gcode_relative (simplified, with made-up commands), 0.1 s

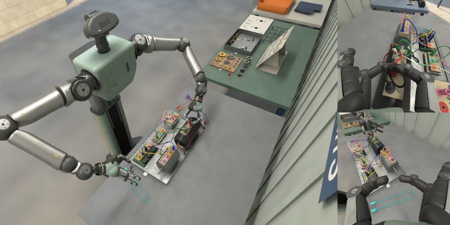R 429 -323 252, 44 75 -49, 87 -50 3, 21, tips 0 -20 129, 23 102 129, 0 18 130, -23 101 130. L 514 137 152, 16 -86 -48, -99 -17 -4, 0, tips 0 7 126, 23 -88 140, 0 -4 128, -23 -90 140. Base. Camera 905 -640 1247, -38 54 -75, 84 55 -4

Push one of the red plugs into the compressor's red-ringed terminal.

T1 G91 G1 X0.0 Y0.0 Z0.0 A0.0 B0.0 C0.0 S21.0
T2 G91 G1 X-0.1 Y0.5 Z0.8 A0.0 B0.0 C0.0 S0.1
T2 M100 (index) 0.0 2.2 1.1
T2 M100 (ring) 0.0 1.0 0.3
